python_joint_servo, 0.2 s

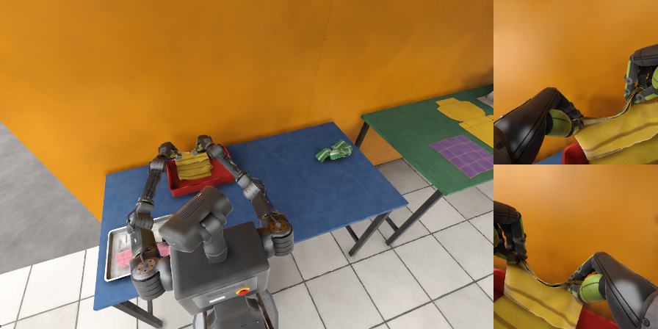R joints 65 4 -41 50 20 -35 37, 781 -28 951, 49 32 -82, 86 1 51, 0, tips 16 39 125, 22 52 126, 7 50 126, -12 43 120, -28 49 109. L joints 65 16 -45 57 31 -34 34, 779 107 957, 50 -32 -80, -85 0 -53, 0, tips 15 -38 125, 22 -50 125, 4 -52 127, -12 -47 122, -28 -49 109. Torso joints 362. Base. Camera -270 -13 1909, 64 -19 -74, -30 -95 -2
right.servo_j([1.141, 0.072, -0.721, 0.864, 0.355, -0.616, 0.637])
right.gripper.move(0.000)
right.move_thumb(0.016, 0.039, 0.125)
right.move_index(0.022, 0.052, 0.126)
right.move_middle(0.007, 0.050, 0.126)
right.move_ring(-0.012, 0.043, 0.120)
right.move_little(-0.028, 0.049, 0.109)
left.servo_j([1.126, 0.276, -0.780, 0.991, 0.536, -0.595, 0.590])
left.gripper.move(0.000)
left.move_thumb(0.015, -0.038, 0.125)
left.move_index(0.022, -0.050, 0.125)
left.move_middle(0.004, -0.052, 0.127)
left.move_ring(-0.012, -0.047, 0.122)
left.move_little(-0.028, -0.049, 0.109)
torso.move(0.362)
base.move(0.000, 0.000, 0.000)

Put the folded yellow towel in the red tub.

right.servo_j([1.096, 0.090, -0.716, 0.944, 0.315, -0.665, 0.675])
right.move_thumb(0.019, 0.075, 0.105)
right.move_index(0.018, 0.028, 0.115)
right.move_middle(0.005, 0.039, 0.120)
right.move_ring(-0.011, 0.043, 0.119)
left.servo_j([1.095, 0.297, -0.777, 1.044, 0.547, -0.622, 0.601])
left.move_thumb(0.017, -0.060, 0.117)
left.move_index(0.020, -0.040, 0.121)
left.move_middle(0.004, -0.044, 0.123)
